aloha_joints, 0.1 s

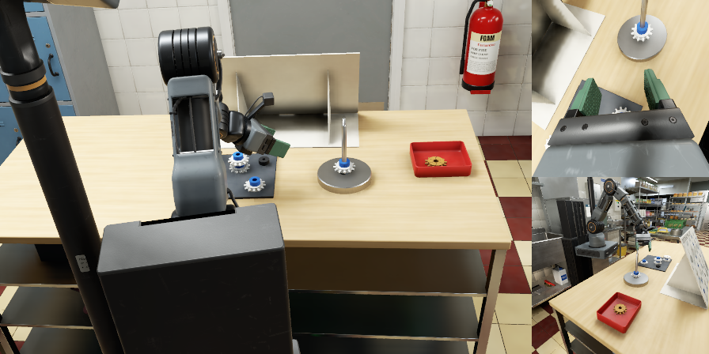R joints 4 26 119 -84 47 -46, 505 -170 975, 28 -75 -60, -94 -34 -1, 68. Torso joints 509. Base. Camera -736 -67 1747, 82 -5 -57, -11 -99 -8
[0.074, 0.448, 2.073, -1.468, 0.822, -0.796, 0.72, 0.509, 0.000, 0.000, 0.000]

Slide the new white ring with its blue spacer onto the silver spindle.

[-0.031, 0.546, 2.070, -1.480, 0.895, -0.652, 0.72, 0.509, 0.000, 0.000, 0.000]
